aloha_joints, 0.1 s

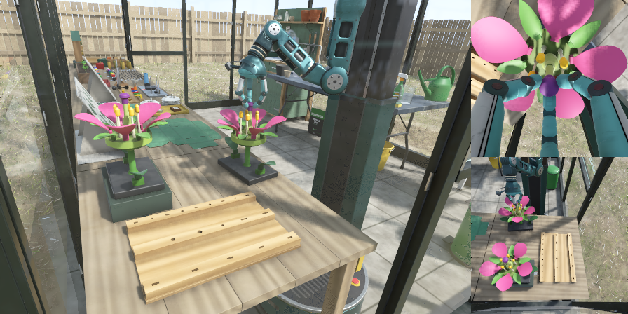R joints 44 -6 135 27 -97 147, 310 -149 264, 0 1 -100, -100 -1 0, 20, tips 0 -20 152, 16 9 151, -15 9 151. Torso joints 826. Base. Camera 933 642 509, -53 -74 -41, -82 57 4
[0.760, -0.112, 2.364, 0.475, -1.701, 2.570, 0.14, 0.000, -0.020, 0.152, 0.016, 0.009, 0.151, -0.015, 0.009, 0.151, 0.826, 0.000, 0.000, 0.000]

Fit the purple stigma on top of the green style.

[0.757, -0.119, 2.335, 0.470, -1.676, 2.558, 0.04, 0.000, 0.004, 0.139, -0.014, -0.008, 0.130, 0.014, -0.007, 0.131, 0.825, 0.000, 0.000, 0.000]
